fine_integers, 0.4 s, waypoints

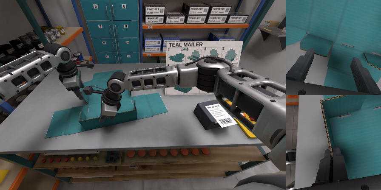R 439 79 69, 1 47 -88, 100 -1 0, 2. L 591 162 116, 15 1 -99, -99 -3 -15, 65. Base. Head -15 45. Camera 118 -21 499, 68 -18 -71, -26 -97 0
43946,7906,6857,-19594,-19366,-4958,249,59140,16229,11550,-21758,21096,-1554,6502,0,0,0,-2602,7840

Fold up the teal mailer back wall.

44065,7824,6262,-19704,-19314,-4911,0,64202,16926,11617,-21506,20308,-2443,6502,7,4,4,-2594,7836
